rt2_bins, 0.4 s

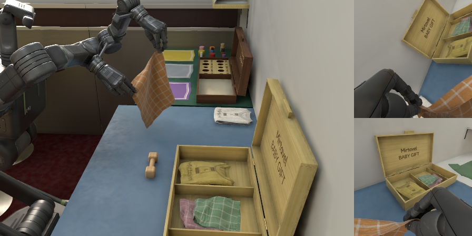R 522 -29 1041, 51 30 -81, 60 -80 8, 0, tips 16 43 124, 25 49 125, 6 46 125, -10 43 56, -22 42 51. L 608 154 1153, 27 7 -96, -80 58 -18, 0, tips 13 -38 125, 23 -47 124, 7 -51 125, -10 -43 55, -22 -42 51. Base. Camera 796 -1199 1561, -8 88 -47, 100 8 -1

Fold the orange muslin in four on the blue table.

0 103 132 139 112 144 131 254 128 128 128 128 128 128 128 128 128 128 128 128 128 128 128 124 133 115 110 149 106 255 128 128 128 128 128 128 128 128 128 128 128 128 128 128 128 128 128 128
